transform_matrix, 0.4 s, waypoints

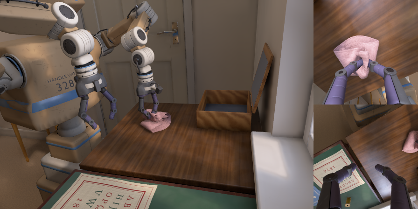R 359 -172 150, 7 6 -100, 36 93 8, 46, tips 0 -31 146, 0 31 146. L 386 73 52, 0 0 -100, -36 -93 0, 0, tips 0 7 145, 0 -10 146. Base. Camera 816 -663 457, -43 81 -39, 90 43 -10
right matrix: -0.932 0.357 0.067 0.359 0.361 0.931 0.063 -0.172 -0.040 0.082 -0.996 0.150; gripper: 0.046; thumb: 0.000 -0.031 0.146; index: 0.000 0.031 0.146
left matrix: 0.933 -0.361 0.000 0.386 -0.361 -0.933 0.000 0.073 0.000 0.000 -1.000 0.052; gripper: 0.000; thumb: 0.000 0.007 0.145; index: 0.000 -0.010 0.146
base: 0.000 0.000 0.000

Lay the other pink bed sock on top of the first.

right matrix: -0.932 0.357 0.066 0.359 0.361 0.931 0.062 -0.172 -0.040 0.082 -0.996 0.150
left matrix: 0.933 -0.360 0.002 0.384 -0.360 -0.933 -0.003 0.065 0.003 0.002 -1.000 0.053; gripper: 0.034; thumb: 0.000 0.027 0.146; index: 0.000 -0.026 0.147
